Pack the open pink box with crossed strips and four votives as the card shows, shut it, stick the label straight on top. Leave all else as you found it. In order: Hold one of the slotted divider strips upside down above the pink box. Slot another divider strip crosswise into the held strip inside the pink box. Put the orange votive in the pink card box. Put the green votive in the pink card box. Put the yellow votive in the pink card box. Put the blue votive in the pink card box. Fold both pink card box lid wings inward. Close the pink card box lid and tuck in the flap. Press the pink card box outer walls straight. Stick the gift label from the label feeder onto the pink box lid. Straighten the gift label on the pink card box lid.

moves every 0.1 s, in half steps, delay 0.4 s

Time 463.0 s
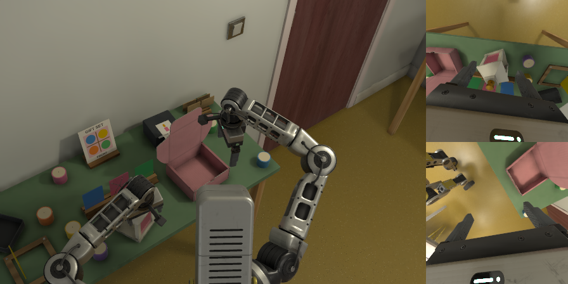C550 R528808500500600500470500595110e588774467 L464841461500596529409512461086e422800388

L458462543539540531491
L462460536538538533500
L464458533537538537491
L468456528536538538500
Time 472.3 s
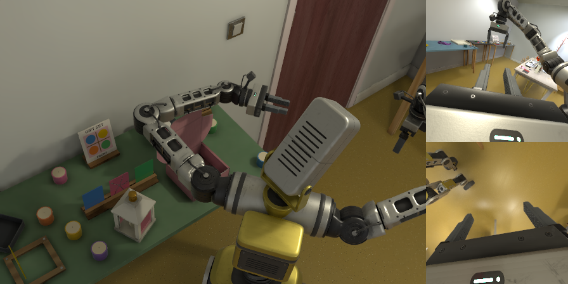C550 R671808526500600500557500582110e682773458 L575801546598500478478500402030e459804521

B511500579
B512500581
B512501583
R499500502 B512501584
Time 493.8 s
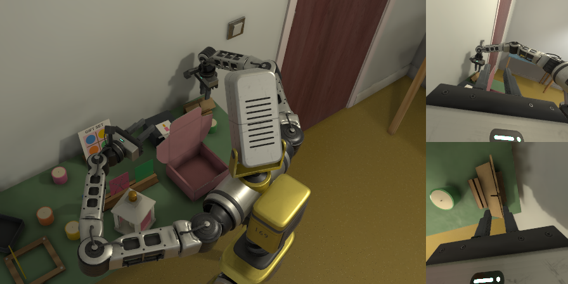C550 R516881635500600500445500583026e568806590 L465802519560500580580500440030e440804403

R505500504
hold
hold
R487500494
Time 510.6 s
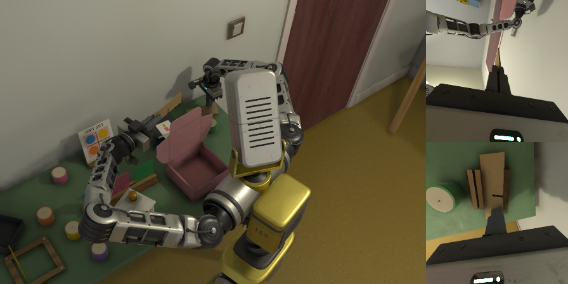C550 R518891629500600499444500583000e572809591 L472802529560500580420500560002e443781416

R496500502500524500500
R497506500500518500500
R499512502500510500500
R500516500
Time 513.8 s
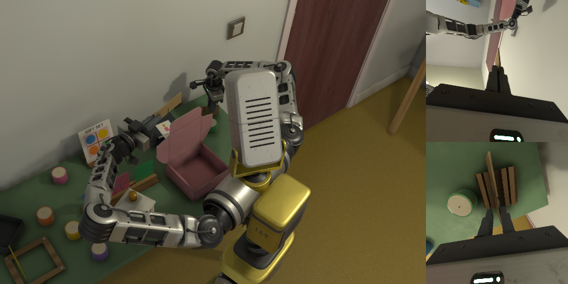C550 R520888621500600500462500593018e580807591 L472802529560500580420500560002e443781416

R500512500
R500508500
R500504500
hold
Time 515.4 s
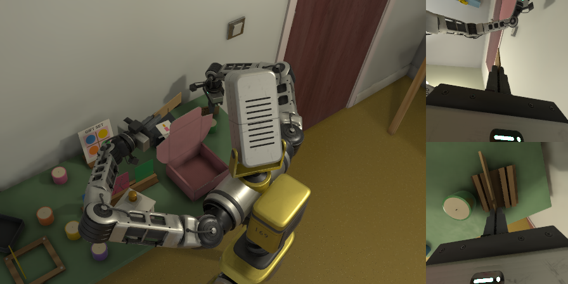C550 R520891621500600500462500593002e579808591 L472802529560500580420500560002e443781416

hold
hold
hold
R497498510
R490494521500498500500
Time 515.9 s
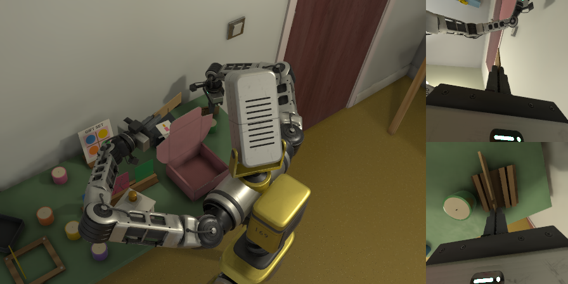C550 R520891621500600500462500593002e579808591 L472802529560500580420500560002e443781416

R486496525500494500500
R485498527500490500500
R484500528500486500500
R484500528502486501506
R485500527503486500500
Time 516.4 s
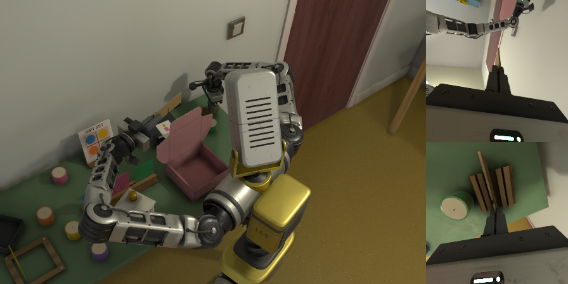C550 R519890624500600500461500592002e576809591 L472802529560500580420500560002e443781416

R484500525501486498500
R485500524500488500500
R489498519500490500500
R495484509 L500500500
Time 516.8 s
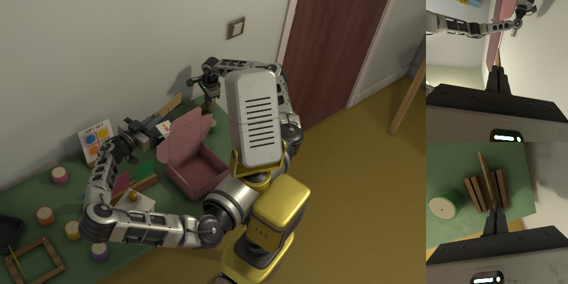C550 R515891630500600500453500588003e570811591 L472802529560500580420500560002e443781416

R501466496
R504444493
R502428491500502500500
R499418470500512500500
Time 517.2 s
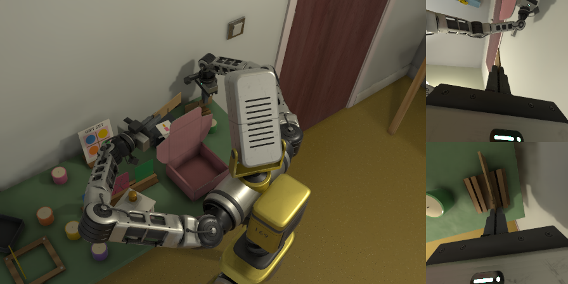C550 R513890635500600500445500584002e564812590 L472802529560500580420500560002e443781416

R499414446500522500500
R499414433500528497500e538448496
R499414431500530497500
R499414428500530497500
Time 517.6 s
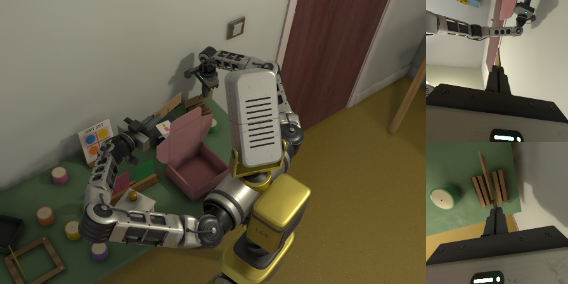C550 R513877633500600500446500584002e571804590 L472802529560500580420500560002e443782416

R499414428500530497500
R499414428500532497500
R497416426498532499500
R497418424498532499500
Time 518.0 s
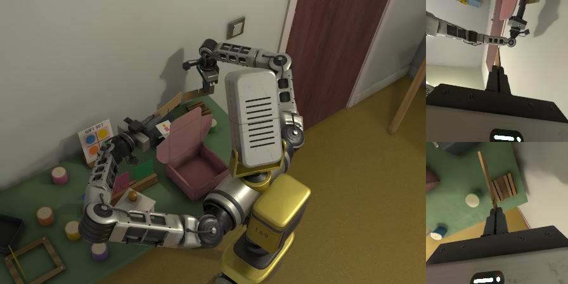C550 R513858618501600501465499594002e579794589 L472802529560500580420500560002e443781416

R495420422498532499500e499458486
R492422420498532499500
R491428416498534499500
R486436409498538499500
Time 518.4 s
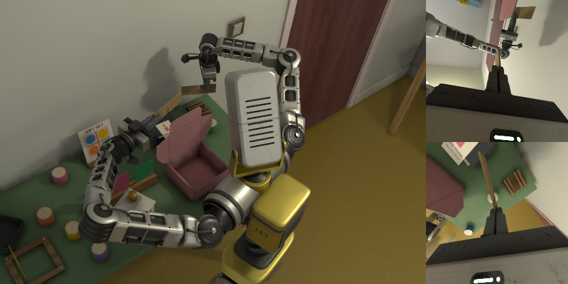C550 R512839602502600501488499599002e582787587 L472802529560500580420500560002e443781416

R481444405499540502500
R474456401500542503500e474454475
R468472399500546503500e467452471
R462490399500548503500e458458472
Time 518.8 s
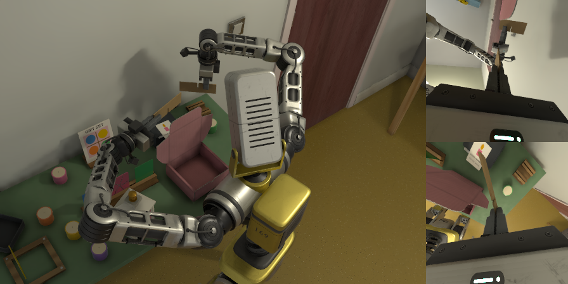C550 R511823584503600500513500599002e579778584 L472802529560500580420500560002e443781416

R456502401500544503500e449462470
R451506410500530503500e442468466
R447504420500514503500e438474465
R445502426499506502500
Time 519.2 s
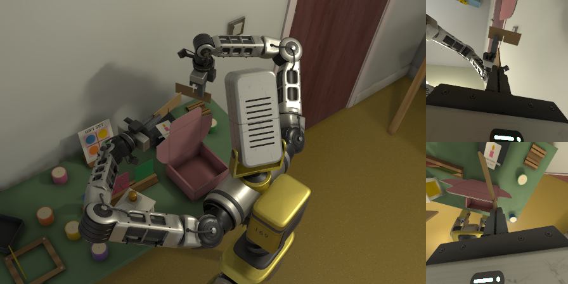C550 R505815562501600500544499590002e572768578 L472802529560500580420500560002e443781416

R446500430
R457500445
R470500461
R486500480
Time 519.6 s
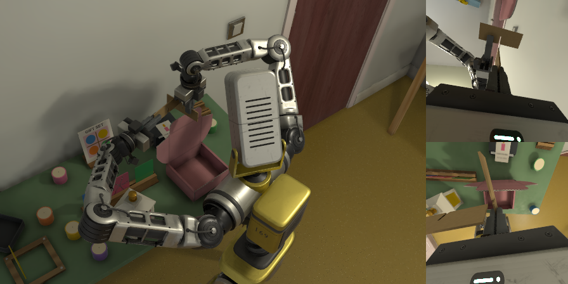C550 R494815543500600500560500580002e558762570 L472802529560500580420500560002e443781416

hold
hold
hold
hold
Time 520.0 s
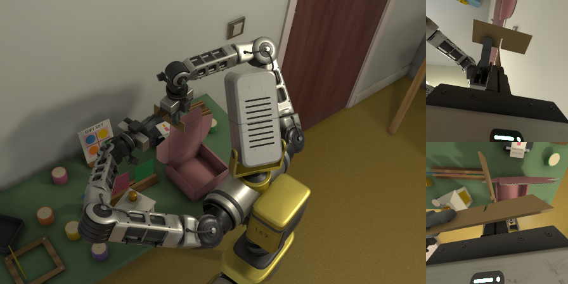C550 R485815532500600500561500579002e550761565 L472802529560500580420500560002e443781416

R500494503500498500500
R500484503498498499500
R499480502
R498478499
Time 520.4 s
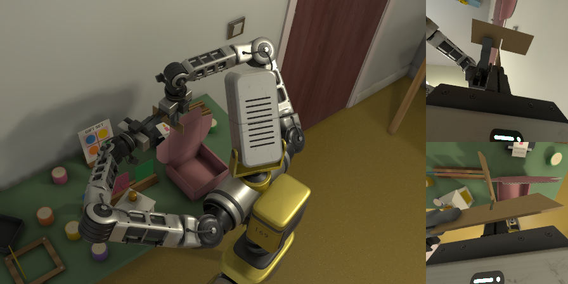C550 R485815532500600500561500579002e550761565 L472802529560500580420500560002e443781416

R500474500
R500468500
R500464500
R500464500
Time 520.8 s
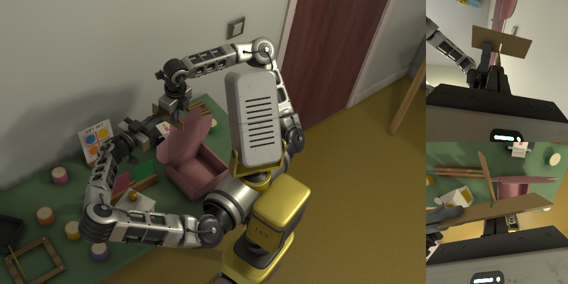C550 R485812533500600499560501580002e550760564 L472802529560500580420500560002e443781416

R500466500
R500470500
R500482500
hold
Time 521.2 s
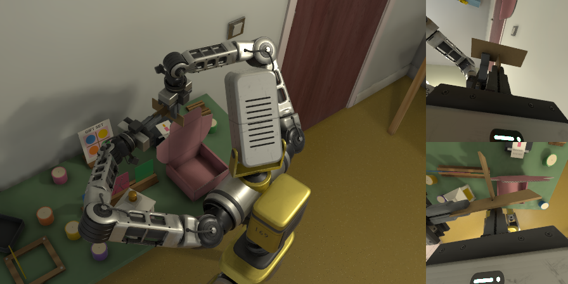C550 R485804533501600499560500580002e550758562 L472801529560500580420500560002e443782416

hold
L500502500499500502518
hold
hold
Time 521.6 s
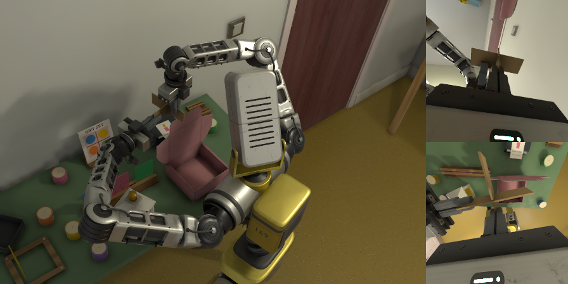C550 R485801533501600499560500580002e550757561 L472802529560499580420500560002e443782416

hold
L498498499
L490500487e499510486
L479500472e498522469
L462502452499502502500e500530450
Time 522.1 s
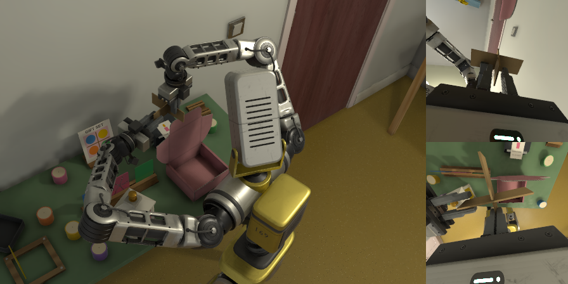C550 R485800533500600499560500580002e550757561 L472802529560500580420500560020e443781416

L450510439496506505510e503532447
L450534444484520515500e500518479
R501502498 L456558459471532528509e495498522
R507514495500494500500 L459570471464538535500e489494546
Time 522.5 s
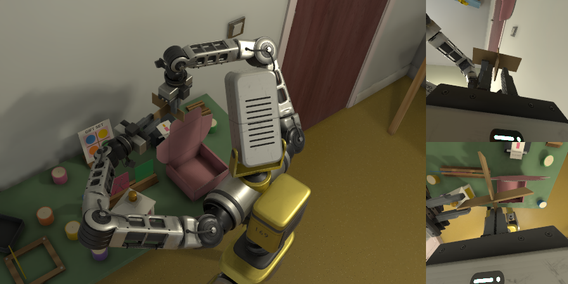C550 R485800533500600499560501580002e550757561 L468802523561501579421500561020e443785409

R516530487500486500500 L461572472466538537509
R528554474500478500500e514506515 L459570471469538539500
R540576466500472500500 L458568469474538543508e494492563
R547588467500474500500 L457566471478540544500e495498561
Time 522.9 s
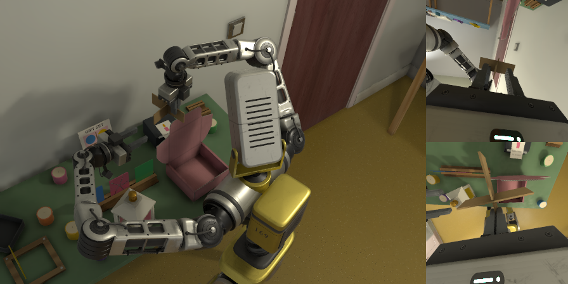C550 R486802532501600499559500581002e551758562 L458813512573526564434499575038e442787410

R549594471500482500500 L454566471481542544509
R548596481 L451564471485544542500
R548598491500502500500 L448562471489546541507
R546598502500514500500 L447558473494550537500
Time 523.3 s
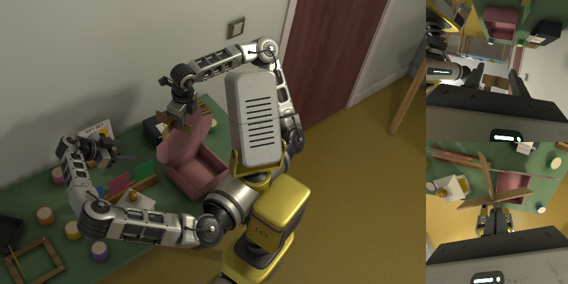C550 R494817525500600500543500590002e553760566 L448828506573559534459499591055e440785424

R545598512498522499500e507518519 L446554474498552536504
R540598521498530499500 L444550476502554531500
R535598530500536500500 L444546479503556527500
R526596538500536500500 L446544480505558522500
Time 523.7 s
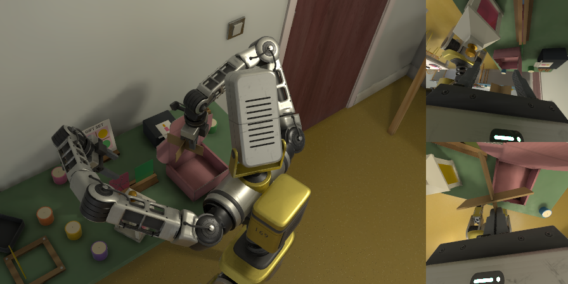C550 R504838523500600500544500590002e555765571 L437841499559581505493500600071e441785435

R519588543500534500500 L446540483506558518500
R511566536500526500500e502538523 L446536483507560514500
R503542524502516501500e503538521 L446534486508560509500
R500520513e501526514 L448532487506562508500
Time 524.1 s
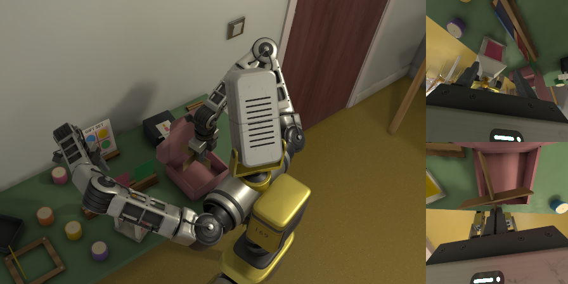C550 R512860529501600499565500576002e555771576 L425851494539591486535500594075e441788442

L448528487505562507500
R500500500 L448526487505562504500
L449526488504562501500
L451524490502562501500
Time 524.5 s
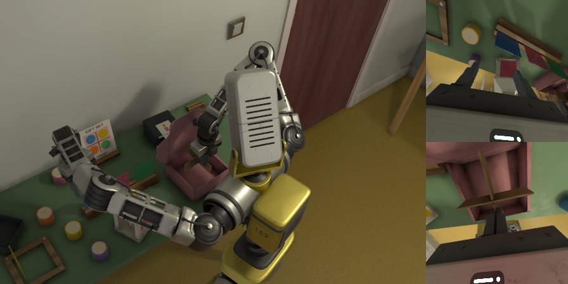C550 R513871535500600499574500567002e556778580 L413859491522595477573500569075e440792445

L451524490500562500500
L451522490500562500500
L451520492499562502500
L451518492497562500500
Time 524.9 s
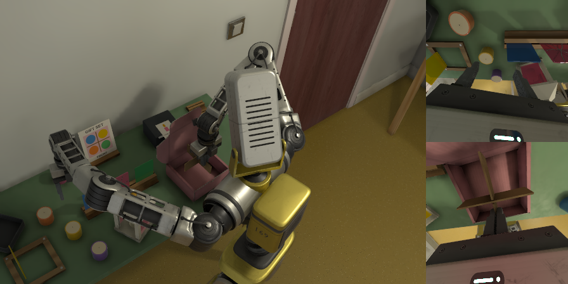C550 R513871535500600499574500567002e556778580 L402864488508596472596500529075e440796448

L451520492497562500500
L450520494497562503500
L451520492497562503500
L453520494496562502500
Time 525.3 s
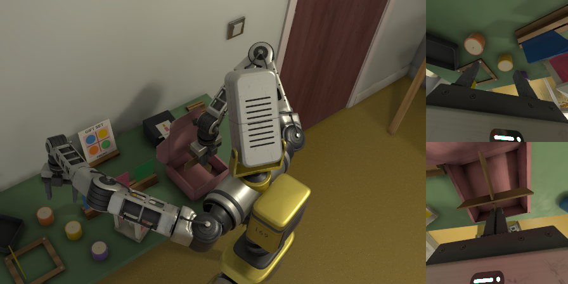C550 R513871535500600499574500567002e556778580 L391869486495595470598500482075e440800450

L456518496496556502500
L466512497499542502500
L479508497500528500500
L490504499500514500500
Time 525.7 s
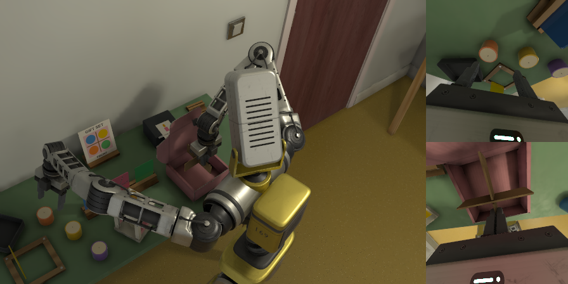C550 R513871535500600499574500567002e556778580 L380873485480594474580500440075e439803449

hold
hold
hold
R500512500 L500504500
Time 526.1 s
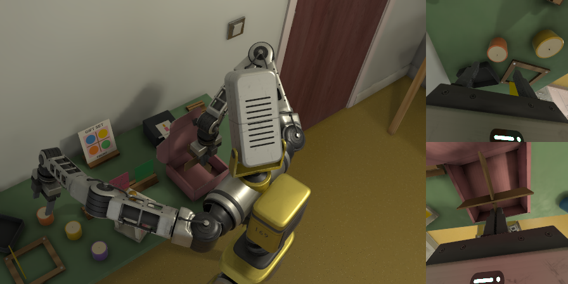C550 R513871535500600499574500567002e556778580 L375876485474594478564500423075e439805447

R500526500e492528509 L500512500
R499542502e487546515 L499516502
R499554502e484556515 L499518502
R500560500e484562515 L499530502
R500560500e482556508 L497546500
